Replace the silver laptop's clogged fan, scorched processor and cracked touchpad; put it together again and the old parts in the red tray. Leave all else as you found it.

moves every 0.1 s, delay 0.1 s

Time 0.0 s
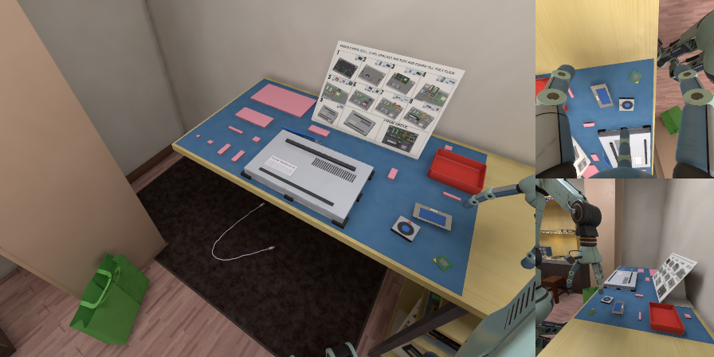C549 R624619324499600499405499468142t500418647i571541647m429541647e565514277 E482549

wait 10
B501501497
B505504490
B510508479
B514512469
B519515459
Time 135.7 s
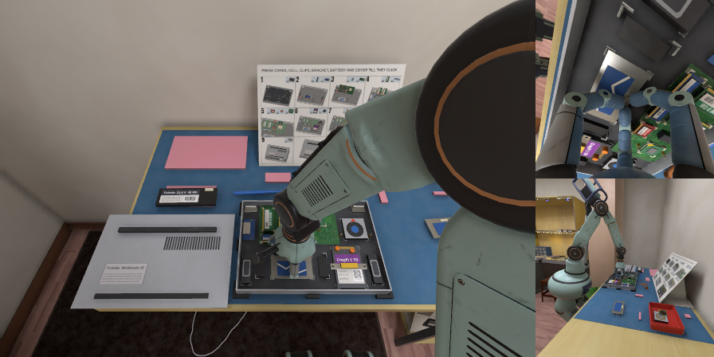C552 R514660312501600499499501600010t500491631i514508632m488508632e536521278 E500552

Rt500505496i488492491m512493491
Rt500509494i485491488m516491488
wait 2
R500499500
R500495500
R500491500
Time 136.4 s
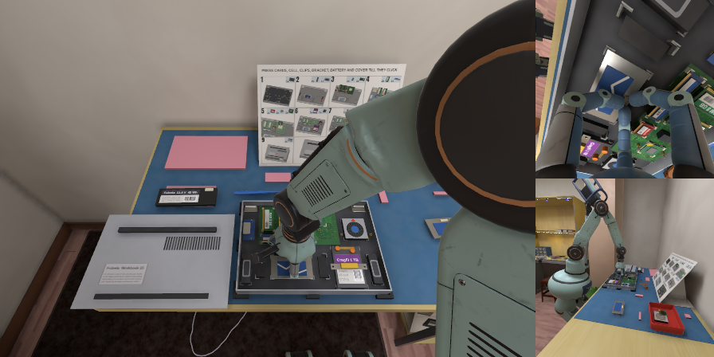C552 R514659312501600499499501600010t500490631i514507632m488507632e537520277 E500552

R500489500
R499492500
hold
hold
hold
R502490501
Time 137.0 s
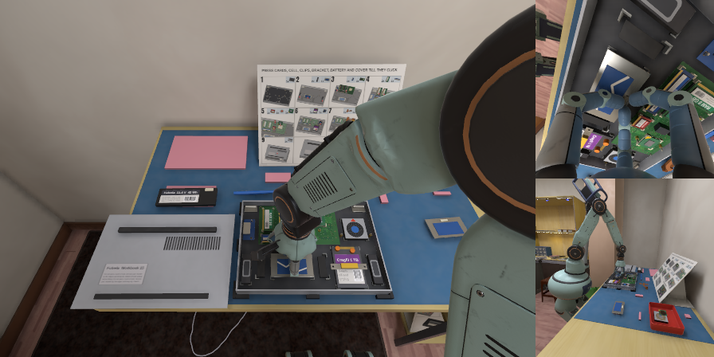C552 R514656312501600499499501600010t500490631i514507632m488507632e538519275 E500552

R505482504
R515483511
R525487518
R533493524501500500500
R537498527
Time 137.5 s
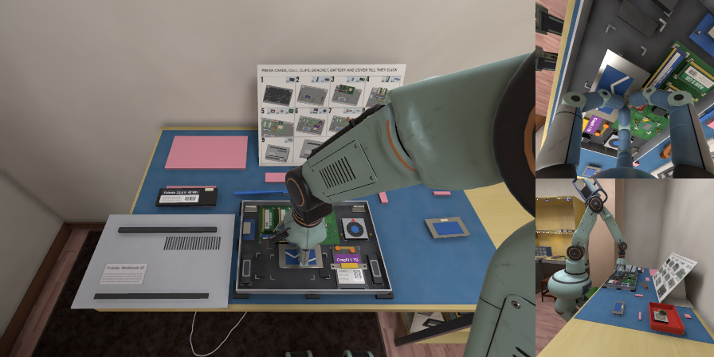C552 R522649318500600499499501600010t500490631i514507632m488507632e544516272 E500552

R538500528501500499500
R538501527
R538501527501500499500
R538500528
R539500528501500499500
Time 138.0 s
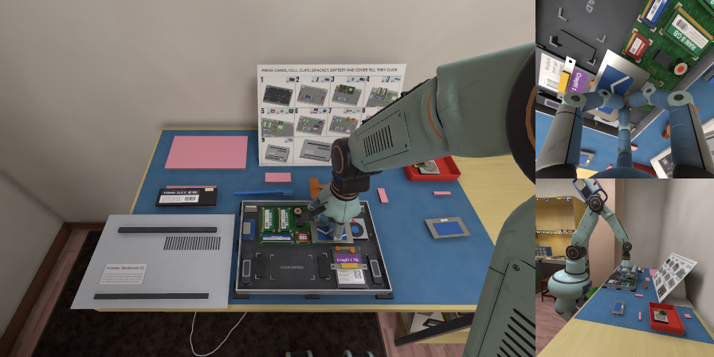C552 R540649332500600500499500600010t500490631i514507632m488507632e548519277 E500552

R539500528
R539500528502500498500
R538501527
R537500527
R538500528501500499500
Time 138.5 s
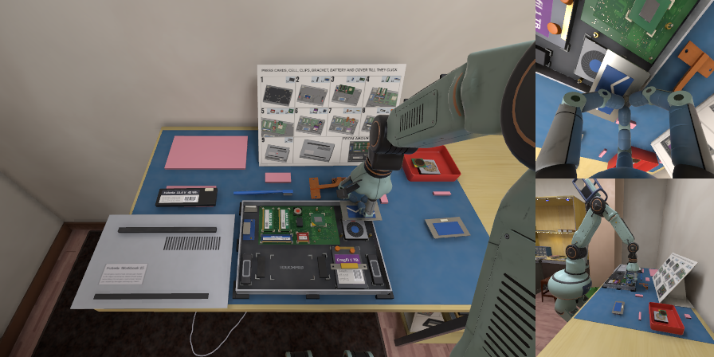C552 R561649347501600502499498600010t500490631i514507632m488507632e555524286 E500552

R539500528
R539500528501500499500
R538500528
R538500527502500499500
R538501527i485492489m516493487
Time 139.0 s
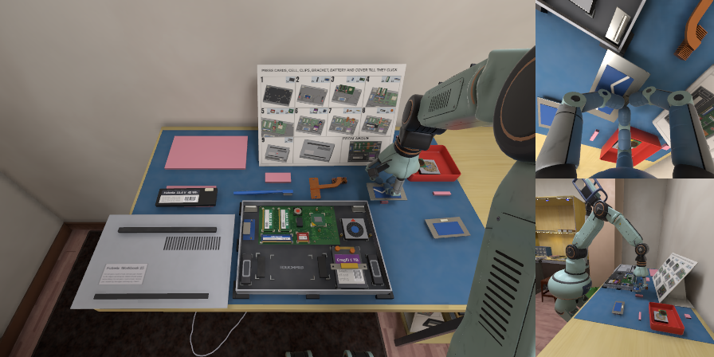C552 R584649365502600503499497600010t500490631i514507632m488507632e566534297 E500552

R538501527
R538500527
R539500528501500499500
R538500528502500499500
R537500527
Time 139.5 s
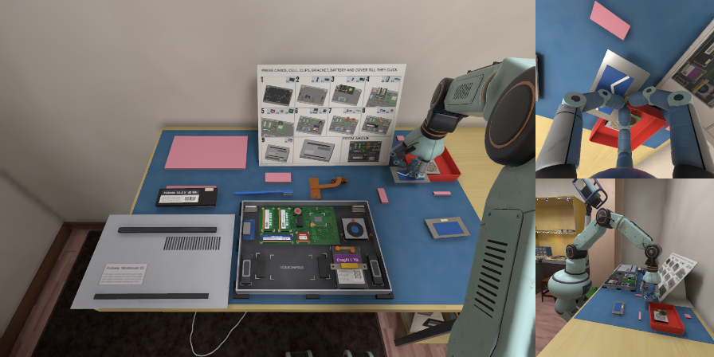C552 R603649379502600504499496600010t500491631i514507632m488507632e575545304 E500552

R536500526
R532501524
R526503518502500499500
R517505512
R508503506
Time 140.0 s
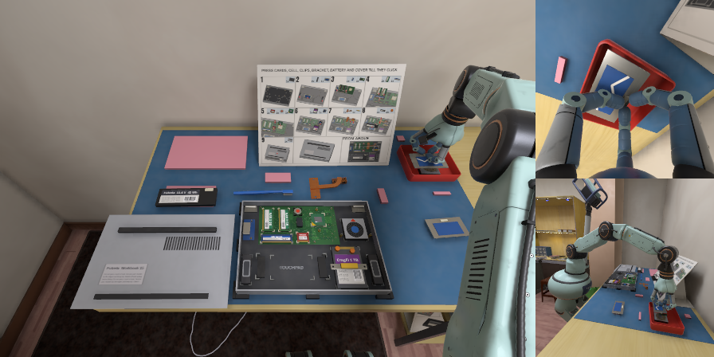C552 R621650392503600505498495600010t500491631i514507632m488507632e585564311 E500552

hold
R500500500
hold
R500501500
R501507500
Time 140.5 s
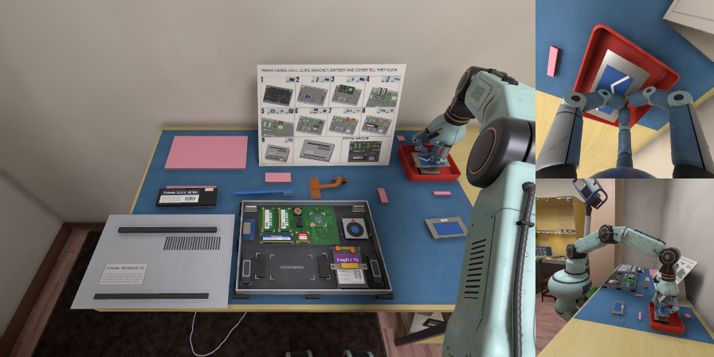C552 R623651393503600506498494600010t500491631i514507632m488507632e586567312 E500552

R501513500
R501514500
R500512500
R500510500
R500508500
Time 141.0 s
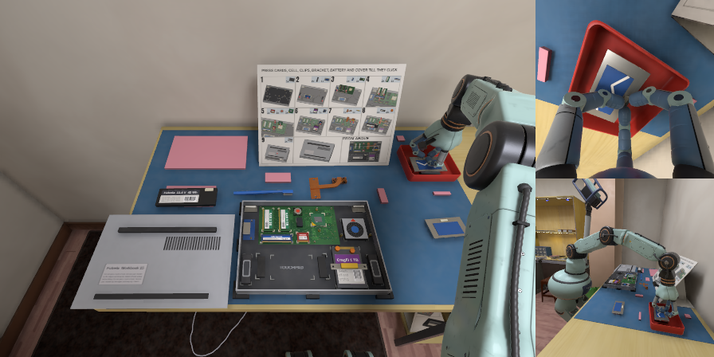C552 R623657393503600506498494600010t500491631i514507632m488507632e586570313 E500552

hold
hold
Rt500507495i488493492m513494490
Rt500502498i496498497m505498497
R500500500t500499500i501500500m499501500
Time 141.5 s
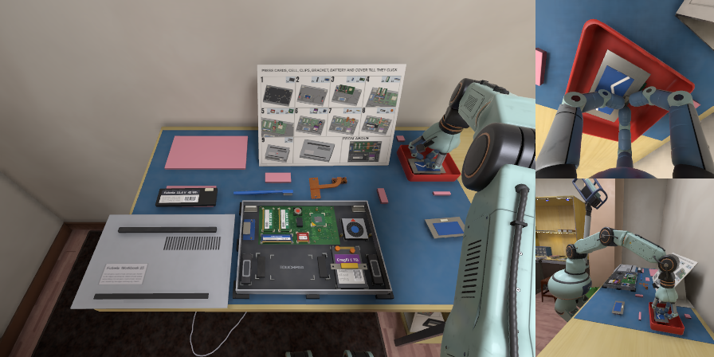C552 R623658393503600506498494600010t500491631i514508632m488507633e587571313 E500552

R500499500t500497500i503502500m497502500
Rt500494500i505503500m495503500
R500499500t500491501
R500499500i501501500
Rt500496502
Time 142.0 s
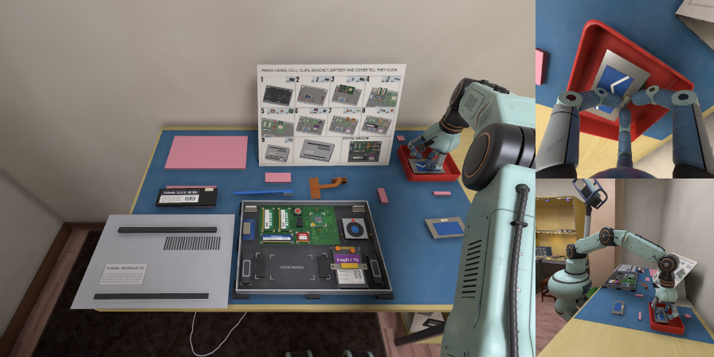C552 R623658393503600506498494600022t500483631i518510632m484510633e587570313 E500552

hold
hold
R499489497
R499479490
R498481473499499501500
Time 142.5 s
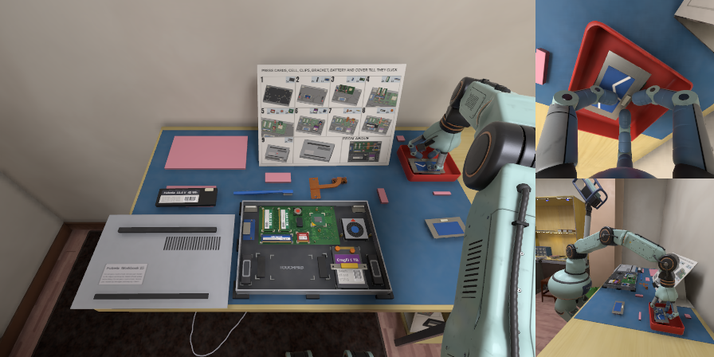C552 R623656393503600506498494600023t500481633i517510632m483510633e586569313 E500552

R496489456498498501500
R495495447498497501500
R495498445497497501500
R495500445497498501500
R495500445497498501500
